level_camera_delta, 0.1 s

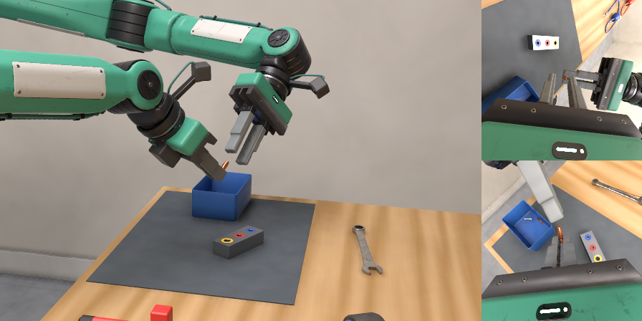R -31 317 1007, 56 70 44, 62 0 -79, 7. L 6 292 1038, -38 68 -63, -55 -71 -44, 22. Camera 424, 1 28 96, 100 -3 0

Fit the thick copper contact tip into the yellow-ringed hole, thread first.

R501501502500500500494 L500500502500500500500
